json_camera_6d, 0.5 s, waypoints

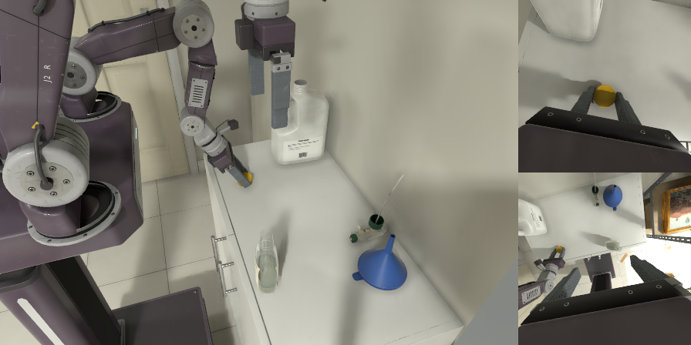R 14 -119 591, 2 77 64, 29 60 -74, 110. L -46 15 1098, 52 60 61, 18 62 -76, 47. Camera 1529, -3 -77 -64
{"right": {"position": [0.014, -0.119, 0.591], "rotation": [0.956, -0.204, 0.209, 0.291, 0.604, -0.742], "gripper": 0.110}, "left": {"position": [-0.046, 0.015, 1.098], "rotation": [0.837, -0.503, -0.215, 0.180, 0.624, -0.760], "gripper": 0.047}}

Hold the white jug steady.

{"right": {"position": [0.014, -0.122, 0.609], "rotation": [0.945, -0.245, 0.217, 0.326, 0.639, -0.697], "gripper": 0.103}, "left": {"position": [-0.047, 0.005, 1.088], "rotation": [0.837, -0.503, -0.215, 0.180, 0.624, -0.760], "gripper": 0.037}}
